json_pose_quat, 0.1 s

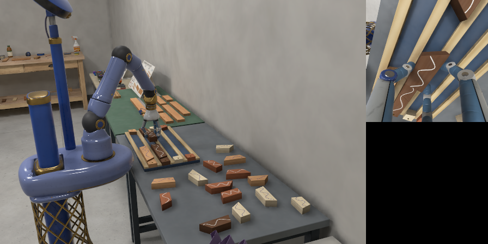R 393 249 87, 0 0 -100, 100 -1 0, 59, tips 0 -37 151, 33 20 150, -33 19 151. Base. Camera -66 -1655 807, 30 90 -32, 94 -33 -3
{"arm": {"position": [0.393, 0.249, 0.087], "rotation": [0.002, 0.711, 0.703, -0.001], "gripper": 0.059, "thumb": [0.000, -0.037, 0.151], "index": [0.033, 0.020, 0.150], "middle": [-0.033, 0.019, 0.151]}, "base": [0.000, 0.000, 0.000]}

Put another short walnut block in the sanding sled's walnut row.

{"arm": {"position": [0.393, 0.249, 0.073], "rotation": [0.000, 0.712, 0.703, -0.003], "gripper": 0.044, "thumb": [0.000, -0.032, 0.150], "index": [0.032, 0.017, 0.150], "middle": [-0.031, 0.016, 0.150]}}
